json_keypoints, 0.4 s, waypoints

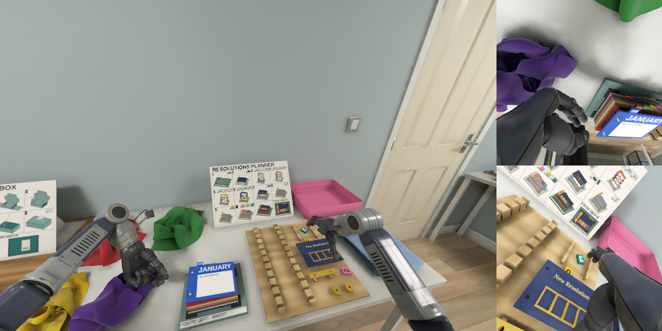R 523 -396 75, 0 0 -100, 100 0 0, 96, tips 15 -36 106, 21 130 107, 4 130 108, -12 131 105, -30 123 86. L 495 168 102, -57 -79 -22, 1 -28 96, 11, tips 15 -34 124, 23 -60 125, 6 -60 126, -10 -40 66, -22 -39 60. Base. Head -12 24. Camera 124 -20 615, 89 -19 -41, -21 -98 0
{"right": {"points": [522.7, -396.8, 195.5, 464.5, -396.4, 75.6, 580.5, -396.5, 75.4], "thumb": [15.1, -36.3, 106.4], "index": [20.9, 129.7, 106.8], "middle": [3.7, 130.0, 108.3], "ring": [-12.2, 130.8, 104.9], "little": [-29.9, 122.8, 86.1]}, "left": {"points": [563.7, 262.2, 129.3, 495.0, 163.2, 117.5, 494.8, 172.0, 87.3], "thumb": [15.2, -33.7, 124.1], "index": [23.5, -59.8, 125.2], "middle": [6.0, -60.4, 125.6], "ring": [-10.1, -40.1, 65.9], "little": [-21.5, -38.9, 59.7]}, "base": [0.0, 0.0, 0.000], "head": [-0.210, 0.420]}

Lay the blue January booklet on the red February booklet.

{"right": {"points": [522.6, -396.8, 195.6, 464.5, -396.3, 75.7, 580.5, -396.4, 75.5], "thumb": [14.9, -36.7, 106.3], "index": [20.9, 129.7, 106.7], "middle": [3.7, 130.2, 108.2], "ring": [-12.1, 130.9, 104.8], "little": [-30.5, 125.0, 82.8]}, "left": {"points": [545.7, 223.1, 126.5, 478.5, 123.4, 116.6, 478.5, 128.9, 92.5], "thumb": [15.2, -36.7, 124.1], "index": [23.5, -56.8, 125.2], "middle": [6.0, -56.2, 125.4], "ring": [-10.1, -40.1, 66.9], "little": [-20.6, -38.6, 59.8]}, "head": [-0.210, 0.418]}
